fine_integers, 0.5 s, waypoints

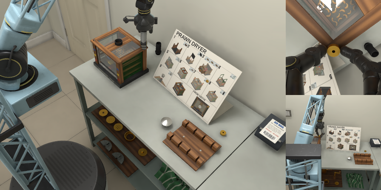R 680 -109 205, 0 0 -100, 75 66 0, 26, tips 0 -26 175, 30 110 169, 0 24 178, -30 108 170. Camera -138 -921 1066, 47 48 -74, 71 -71 0
68040,-10938,20513,12880,28620,-46,2618,0,-2555,17534,3034,11030,16857,0,2393,17770,-3034,10850,16958

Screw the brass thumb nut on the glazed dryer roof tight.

68040,-10971,20490,-932,31363,-59,1508,0,-1978,17335,3034,11920,16172,0,1381,17470,-3034,11941,16155
